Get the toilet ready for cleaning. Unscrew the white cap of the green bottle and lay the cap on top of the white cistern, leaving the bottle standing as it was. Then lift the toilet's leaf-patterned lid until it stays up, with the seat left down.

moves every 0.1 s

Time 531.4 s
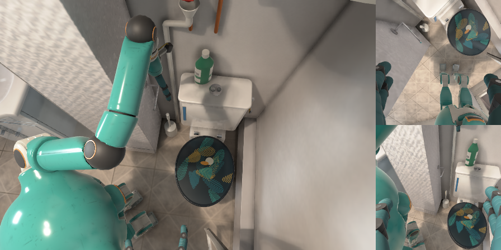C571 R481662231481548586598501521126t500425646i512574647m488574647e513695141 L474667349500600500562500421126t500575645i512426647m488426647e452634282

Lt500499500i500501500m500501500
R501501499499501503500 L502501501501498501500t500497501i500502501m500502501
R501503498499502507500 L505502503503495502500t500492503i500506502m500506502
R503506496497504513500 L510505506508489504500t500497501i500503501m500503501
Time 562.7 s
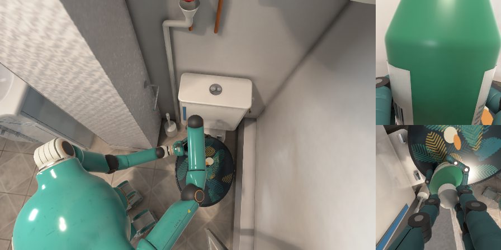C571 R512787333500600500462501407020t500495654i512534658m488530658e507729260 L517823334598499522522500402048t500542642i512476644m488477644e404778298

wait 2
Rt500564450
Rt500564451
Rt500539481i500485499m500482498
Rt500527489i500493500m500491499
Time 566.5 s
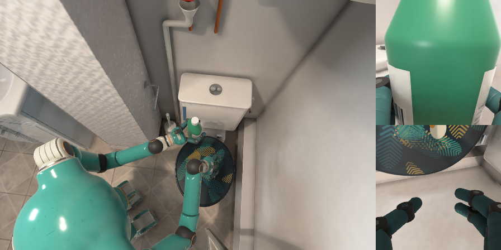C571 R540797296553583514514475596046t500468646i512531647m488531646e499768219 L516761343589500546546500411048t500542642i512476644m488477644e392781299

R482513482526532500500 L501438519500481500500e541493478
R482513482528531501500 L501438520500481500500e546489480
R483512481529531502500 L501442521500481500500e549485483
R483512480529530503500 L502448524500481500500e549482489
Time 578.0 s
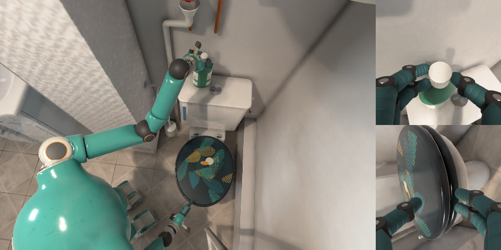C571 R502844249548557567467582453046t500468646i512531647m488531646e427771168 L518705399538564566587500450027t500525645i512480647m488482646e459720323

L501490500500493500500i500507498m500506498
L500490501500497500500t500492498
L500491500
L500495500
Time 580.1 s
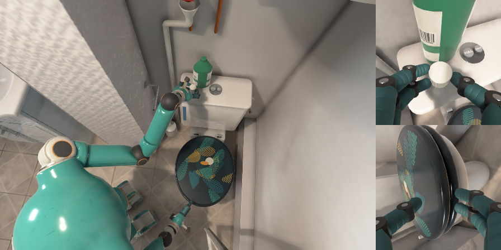C571 R502844249548557567467582453046t500468646i512531647m488531646e427771168 L506745382537570561585500448026t500525645i512481647m488483646e447751303

L500532500499500500500
L500522500
L500514500
L500507500
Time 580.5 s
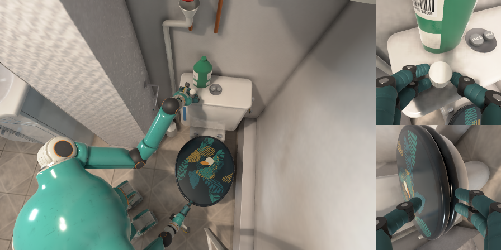C571 R502844249548557567467582453046t500468646i512531647m488531646e427771168 L506755382537570561586500448026t500525645i512481647m488483646e443755300

hold
L500501500
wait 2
Lt500496499i500503499m500502499
Lt500499500i500501500m500501500
Lt500501500i500498500m500498500
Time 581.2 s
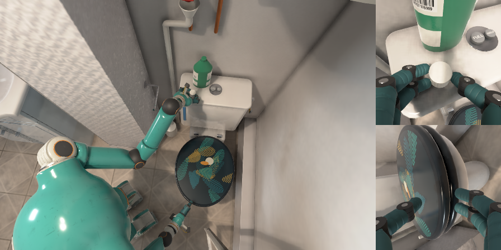C571 R502844249548557567467582453046t500468646i512531647m488531646e427771168 L506756382537571560585500448027t500525646i512480647m488483646e443756300

Lt500503500i500497500m500497500
Lt500504500i500496500m500496500
Lt500507500i500492500m500490500
Lt500503500
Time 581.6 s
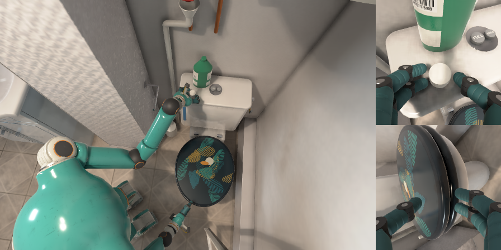C571 R502844249548557567467582453046t500468646i512531647m488531646e427771168 L506756382537571561585500448039t500531646i512474647m488476647e443756300

Lm500493500
Lt500499500
hold
L499499499
L498496497
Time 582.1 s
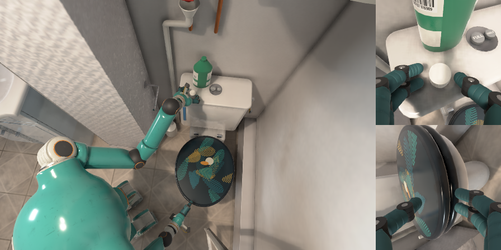C571 R502844249548557567467582453046t500468646i512531647m488531646e427771168 L506756382537570561585500448043t500531646i512471647m488471647e443756300

L497491494500501500500e499501503
L496486490e496504506
L493485483502503499500e492508501
L491486473504506497500e485515494
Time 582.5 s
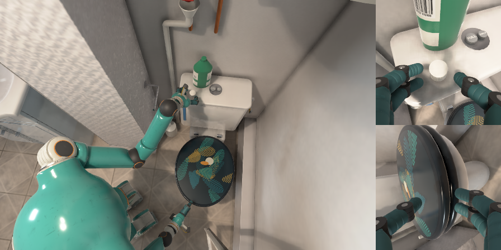C571 R502844249548557567467582453046t500468646i512531647m488531646e427771168 L504751379538570560585500447043t500531646i512471647m488471647e441758301

L490492462505509495500e475523488
L489499454507513494500e462530486
L489508450508515493500e450534487
L487519450507516493500e441534486
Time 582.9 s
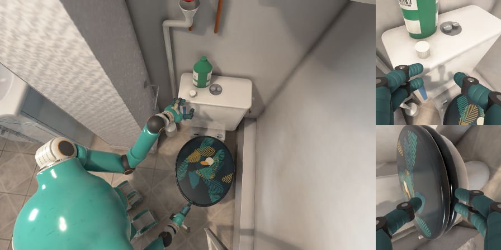C571 R502844249548557567467582453046t500468646i512531647m488531646e427771168 L500749359555559559574499433043t500531646i512471647m488471647e426769295

L486530452505516494500e437530480
L485538455504516495500
L484544458503516495500
L483547461502516495500
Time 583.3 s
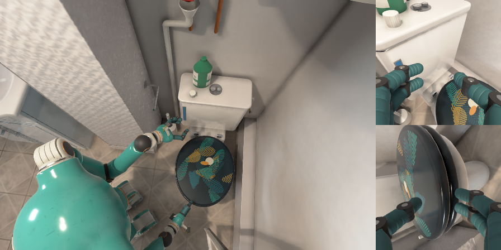C571 R502844249548557567467582453046t500468646i512531647m488531646e427771168 L494764340571550549557499418043t500531646i512471647m488471647e398780285

L483549461501515496500
L483549461501515496500
L483549461501516496500
L482549462501515495500
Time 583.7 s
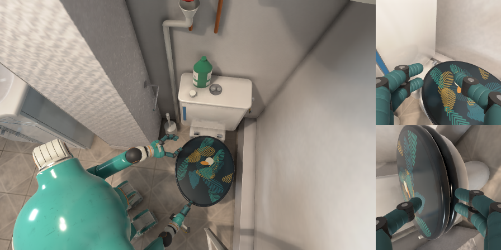C571 R502844249548557567467582453046t500468646i512531647m488531646e427771168 L487784323583545533537498407043t500531646i512471647m488471647e371780280

L482550461501515495500
L483549461501515496500
L484548463502515496500
R501500501 L484548464502514496500
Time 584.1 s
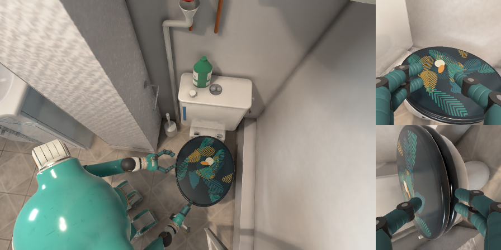C571 R502844249548557567467582453046t500468646i512531647m488531646e427771168 L480805305591538515516499401043t500531646i512471647m488471647e353776284

R503500503 L485547468501512496500
R505500506 L488547473500510497500
R506500508 L491545479500506498500
R506500509 L493544484500503500500
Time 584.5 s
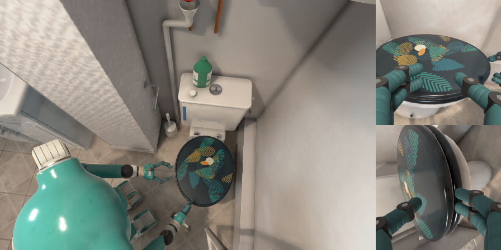C571 R503844250548557567467582453046t500468646i512531647m488531646e427772171 L475823294594534503503500400043t500531646i512471647m488471647e351776290

R505499508 L495540487
R505499507 L497536490500501500500
R505498507 L497528492
R506498508 L498519495
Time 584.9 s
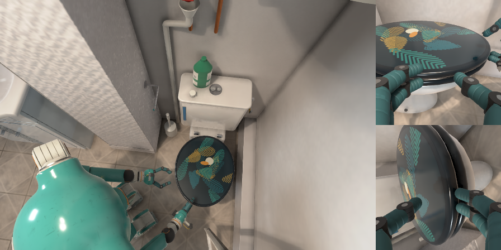C571 R505844253547558566466581453048t500468646i512532647m488534646e426773175 L473841288594534501501500400043t500531646i512471647m488471647e357778289

Ri500499500m500497501 L499511497
Rm500496501
Rm500495501
Rm500494501
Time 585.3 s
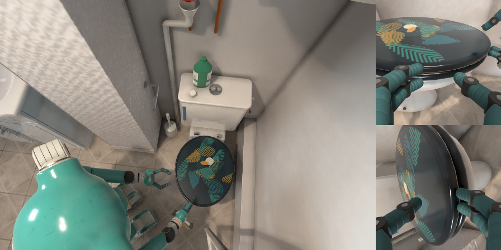C571 R505844253547559566466581452049t500468646i512533647m488535646e426773176 L473844288594534501501500400043t500531646i512471647m488471647e358778288

Ri500497500m500493501
R505498507m500492501
R506497508
R506494509i500497499m500491500
R507491510i500496499m500490500 L500501501
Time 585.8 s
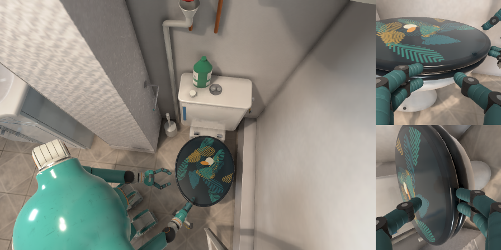C571 R505843253546560566466580452050t500468646i512533647m488536647e425773177 L473844288594534501501500400043t500531646i512471647m488471647e358778288

R507486510m500488499 L501501501
R506479509i500494499m500485499e498499502
R506473509i500491499m500482498e497498498 L503500500
R505468510i500491499m500479497e498498495 L504500500
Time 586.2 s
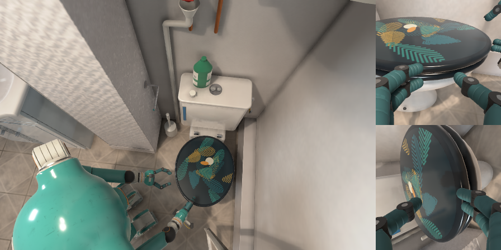C571 R506839254546560565466580451053t500468646i512534646m488541648e422772178 L473844288594534501501500400043t500531646i512471647m488471647e359778288

R505465510i500498500m500475496e499498493 L504500501
R501468505i500502501m500498499e498497491 L504500501
R500468505i500503501m500507501e498497492 L504500500
R500470505m500509501e499498495 L504501500
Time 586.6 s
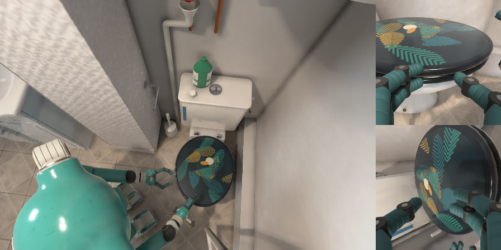C571 R507823258548558566467582453042t500468646i512530647m488525646e421771176 L475844288594534501501500400043t500531646i512471647m488471647e360779289

R500476504m500506501e499499498
R500484504e498500500 L502500500
R500490503m500502500e499500502
Re499500501 L501499500
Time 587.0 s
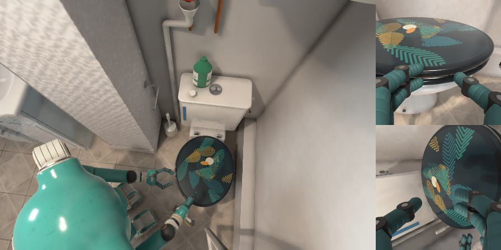C571 R507815260548558566467582453045t500468646i512530647m488530647e421770176 L476844288594534501501500400043t500531646i512471647m488471647e361779289

hold
hold
hold
R497508497
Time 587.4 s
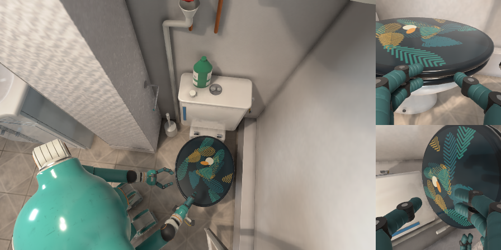C571 R507815260548557566467582453046t500468646i512530647m488531647e420771176 L476844288594534501501500400043t500531646i512471647m488471647e361779289

R493517493
R488528489
R485537487
R484541487
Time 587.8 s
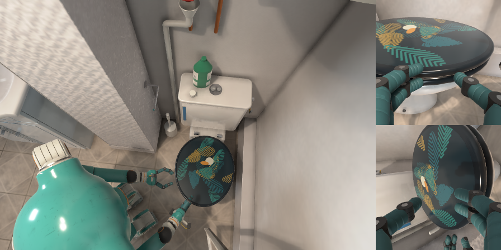C571 R502826255548558566467582453046t500468646i512530647m488531647e421769171 L476844288594534501501500400043t500531646i512471647m488471647e361779289

R486540489
R491536494
R498531499
R502523504500499500500
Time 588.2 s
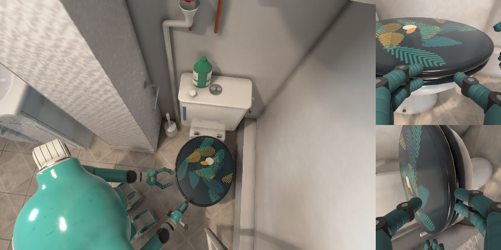C571 R499843252548557566467582453046t500468646i512530647m488531647e426770168 L476844288594534501501500400043t500531646i512471647m488471647e361779289

R504515507
R505506508
R506501509
R506500508
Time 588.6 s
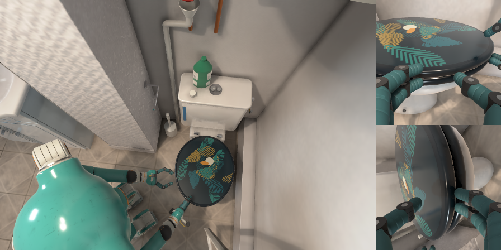C571 R501846256547558567467582453046t500468646i512531647m488531647e430773170 L476844288594534501501500400043t500531646i512471647m488471647e361779289

R505499507
R505498508
R506498508
hold
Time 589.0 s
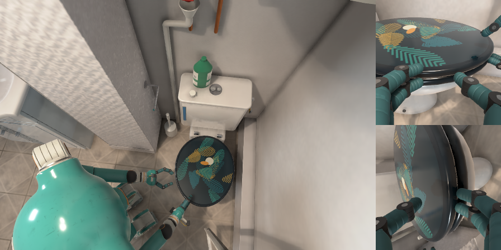C571 R501846256547559566466581452048t500468646i512533646m488532646e429773172 L476844288594534501501500400043t500531646i512471647m488471647e361779289

R505499507502500499500
Ri500496501
Rm500499500
Ri500496502
R505498507502501499500i500495502
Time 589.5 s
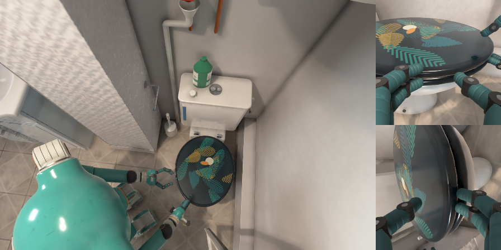C571 R501846256547559565466581452047t500468646i512533646m488531646e429773173 L476844288594534501501500400043t500531646i512471647m488471647e361779289

R506497508502503499500
R507494509502503498500
R507491509503503498500i500494502
R507488509i500492501m500497500
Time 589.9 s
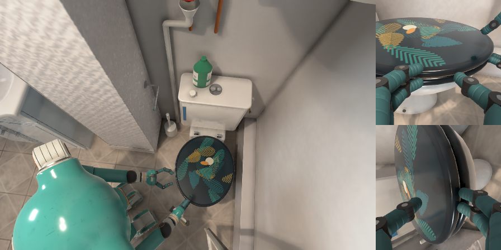C571 R502844257550560563463580454052t500468646i512538648m488535647e425773177 L476844288594534501501500400043t500531646i512471647m488471647e361779289

R506484509i500489501m500495500
R506480508i500486499m500492499
R506477508i500482498m500489499e497498500
R506479508i500480498m500487499e499499499
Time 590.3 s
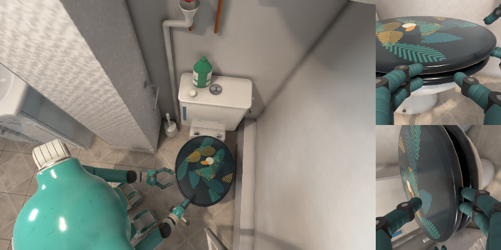C571 R502838257550560563463580453054t500468646i512540648m488538647e421771178 L476844288594534501501500400043t500531646i512471647m488471647e361779289

R506483508i500479497m500486498e502500498
R506489508i500478496m500485498e504502498
Ri500477496m500485498e505502499
Ri500477496m500485498
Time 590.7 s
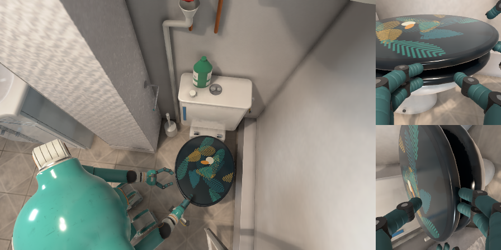C571 R502836257549560563462580453050t500468646i512536647m488535647e420771177 L476844288594534501501500400043t500531646i512471647m488471647e361779289

Ri500477495m500485498
R507493509m500485498
R507490510i500478495
R508486510m500486498e505502499
R508480511e505502497
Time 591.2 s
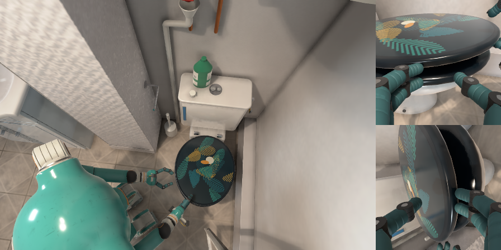C571 R501835257549560563462580453046t500468646i512531646m488531646e420770177 L476844288594534501501500400043t500531646i512471647m488471647e361779289

R508474513e504501497
R508470514e503501498
R508469515e504502498
R508470515m500489499e506503498
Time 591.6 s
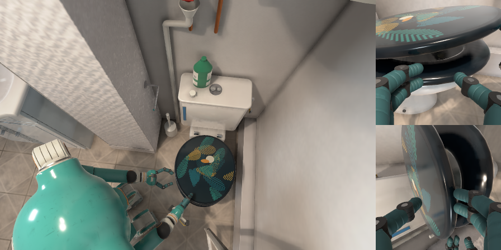C571 R501826258549561562462579453044t500468646i512529646m488529646e419769175 L476844288594534501501500400043t500531646i512471647m488471647e361779289

R508472515i500484497e507503499
R508478514m500490500e506503501
R508485512i500486498m500491500
R508491511
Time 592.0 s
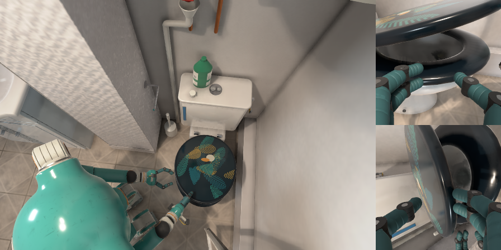C571 R501818260549561562462579453043t500468646i512528646m488529646e419769174 L476844288594534501501500400043t500531646i512471647m488471647e361779289

Ri500487498m500492500
Ri500487498
R508495510i500488498m500492500
Rm500492500
Ri500488498m500492500 Le500500494
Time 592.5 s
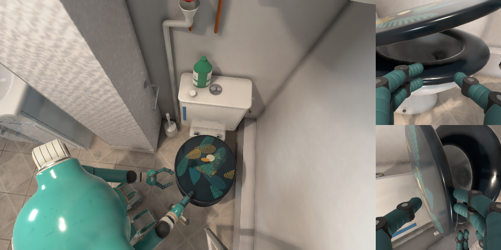C571 R501818260549561562462579453044t500468646i512529646m488530647e419769175 L476844288594534501501500400043t500531646i512471647m488471647e361779289

Ri500489498m500493500
hold
Ri500489498 Le500499493
Rm500492499 L502501501
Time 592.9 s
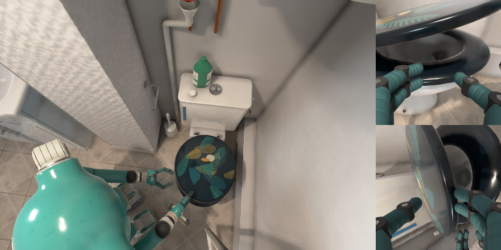C571 R501818260549561562462579453046t500468646i512530646m488531647e419769175 L476844288594534501501500400043t500531646i512471647m488471647e361779286

Ri500489498 L506501502
L513500506
L521500508
L526499509
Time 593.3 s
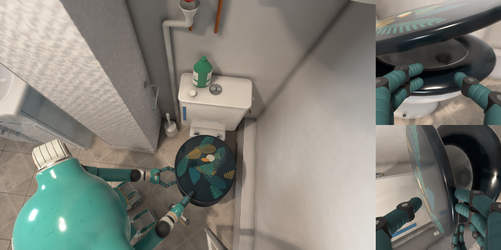C571 R502818260549561562462580453046t500468646i512531646m488532647e419769175 L481844290594534501501500400043t500531646i512471647m488471647e366780287

L527497509
L521496508
Ri500488499 L514493506
R506496507i500489499 L509490505500499500500
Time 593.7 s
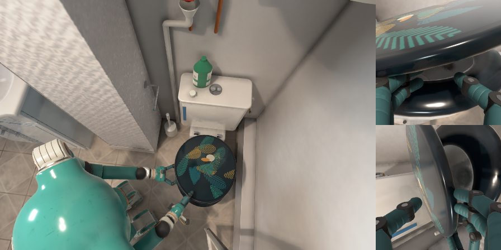C571 R501817260550560563462580453044t500468646i512528646m488530646e419769175 L489842293594535502502499400042t500531646i512472647m488471647e372781290

R502497502m500492500 L507488504
R497499494i500493500e494494492 L507486503501500499500i500497500
R490501482i500497501m500498501e486487486 L507484504502500499500
R482502472i500504501m500505501e479481482 L506477505502498499500
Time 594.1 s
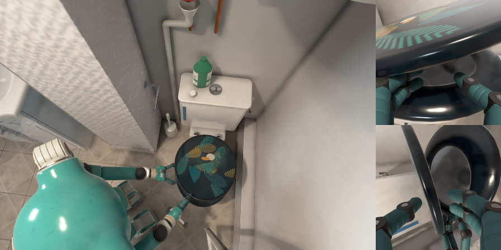C571 R498817255551558564464582455038t500468646i512521646m488524646e415766172 L490838294594534505506499400042t500531646i512471647m488471647e370781288

R480501469500500499500i500509501m500507501e477478481 L506469507501496499500i500497500
R483500474i500509501e481480484 L506460509502493499500
R487500482500500499500m500504500e488485488 L506451514502490499500
R492500489i500503500 L505447520502488498500
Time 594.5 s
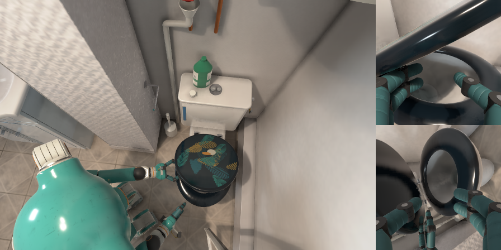C571 R491817246551557564465582455045t500468646i512530647m488530647e408758165 L491822299593532517518498402043t500531646i512470647m488471647e367780281

L505447525503487498500i500499500
L504449530503487499500i500499500e505495475
L504452534502487499500e510497483
L505456538502487498500e513500492
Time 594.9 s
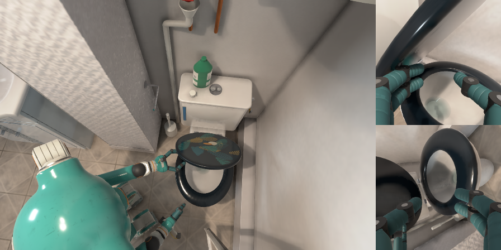C571 R491817245551557564465582455046t500468646i512531647m488531647e407757164 L493802313589530535537499407042t500531646i512472646m488471647e369778271

L505461541502487498500e517503501
L505466544502487499500i500496500e518505510
L506470547502487499500e522505511
L506475546502488499500i500494501e525503509
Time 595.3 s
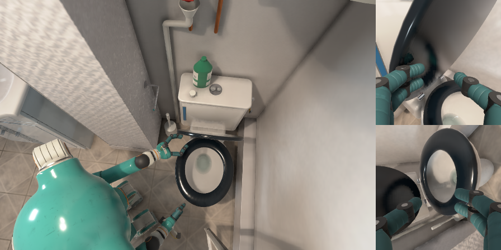C571 R491817245551557564465582455046t500468646i512531647m488531647e407757164 L495790330583527550552500414042t500531646i512473646m488471647e377779273

L505481542501489499500e525502507
L504487536501491499500i500495501
L504492529501493499500
L503495523501495500500
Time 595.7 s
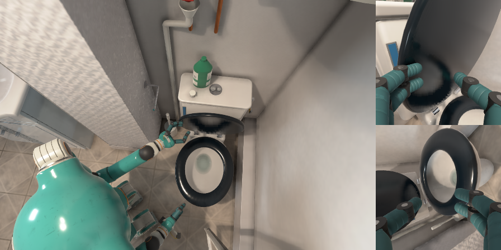C571 R491817245551557564465582455046t500468646i512531647m488531647e407757164 L496783347575525561563500423044t500531646i512469647m488471647e386780277

L502496519500496500500
L502497515500497500500
L502498510500498500500i500499500
L501499506500498500500i500502500
